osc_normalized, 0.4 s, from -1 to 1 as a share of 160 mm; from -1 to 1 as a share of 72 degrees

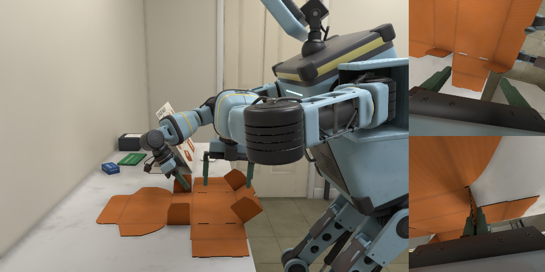R 509 -92 791, -57 -1 -82, 1 -100 0, 3. L 381 145 899, 7 0 -100, -100 0 -7, 110. Base. Camera 446 951 1223, 0 -97 -23, -100 0 -1

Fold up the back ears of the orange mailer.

[-0.002, 0.000, 0.001, 0.001, -0.024, 0.001, 1.00, 0.000, 0.000, 0.000, 0.000, 0.000, 0.000, -1.00, 0.000, 0.000, 0.000]
